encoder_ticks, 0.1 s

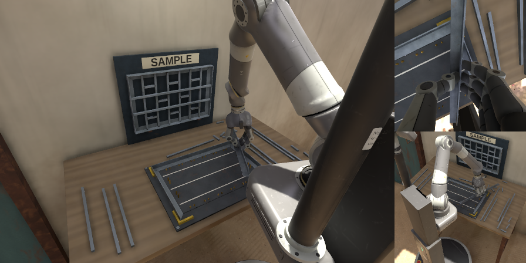R joints -42 39 -38 118 13 41 78, 514 33 103, -3 -17 -98, -15 -97 18, 0, tips 0 -11 175, 30 9 178, 0 9 178, -30 9 177. Torso joints 808. Base. Camera -252 412 680, 83 -18 -53, -20 -98 3
1572,2492,1619,3392,2194,2511,2940,0,0,-11,175,30,9,178,0,9,178,-30,9,177,808,0,0,2048

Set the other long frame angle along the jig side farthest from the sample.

1534,2494,1583,3412,2227,2540,3040,0,0,13,163,30,-4,172,0,-4,172,-30,-2,173,808,0,0,2048
